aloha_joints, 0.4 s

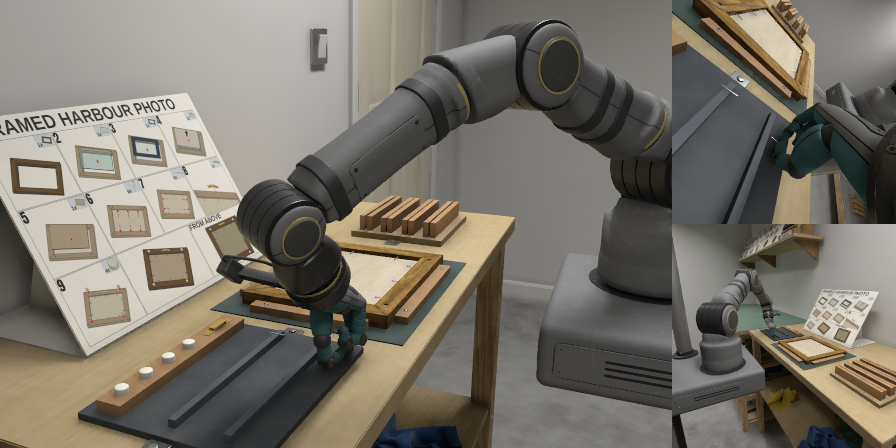R joints -49 55 3 66 -18 93 159, 372 300 6, 0 0 -100, -22 -98 0, 0, tips 15 33 91, 16 44 92, 5 37 58. Torso joints 539. Base. Camera 108 904 352, 39 -88 -27, -91 -40 0
[-0.862, 0.957, 0.059, 1.150, -0.309, 1.630, 2.777, 0.00, 0.015, 0.033, 0.091, 0.016, 0.044, 0.092, 0.005, 0.037, 0.058, 0.539, 0.000, 0.000, 0.000]

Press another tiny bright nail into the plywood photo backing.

[-0.861, 0.911, 0.057, 1.158, -0.312, 1.664, 2.757, 0.00, 0.015, 0.036, 0.089, 0.017, 0.040, 0.090, 0.005, 0.037, 0.055, 0.539, 0.000, 0.000, 0.000]
